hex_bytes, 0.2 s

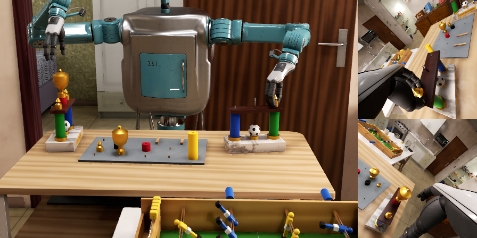R -451 300 1930, 0 100 0, -18 0 -98, 96, tips 15 -12 123, 21 106 124, 4 106 125. L 331 448 1778, 1 100 1, 59 -2 81, 25, tips 15 -27 124, 24 -66 125, 6 -66 125. Base. Camera 617, 0 27 96, 100 1 0

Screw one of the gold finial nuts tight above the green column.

8008008008008008000008008008008008008008008008008008008008057FE39ABE0800800800800800800800800800800800800
